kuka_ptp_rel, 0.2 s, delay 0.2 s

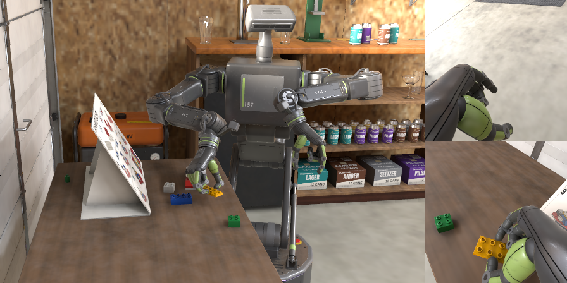R joints 78 26 -79 78 40 -70 102, 674 -109 787, 26 35 -90, 81 -59 1, 18, tips 16 20 107, 18 62 108, 6 44 65, -10 41 59, -22 41 53. L joints 103 28 -103 99 65 -103 149, 551 169 843, 32 -9 -94, -25 -97 1, 37, tips 15 -11 125, 15 -83 125, 6 -43 74, -10 -40 66, -21 -39 59. Torso joints 242. Base. Camera 2023 77 1382, -94 -13 -31, -14 99 2

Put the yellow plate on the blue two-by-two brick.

R: PTP_REL {A1 -0.34, A2 3.77, A3 0.98, A4 2.19, A5 5.58, A6 4.86, A7 -9.70}
R: GRIP(14.7)
L: GRIP(37.4)
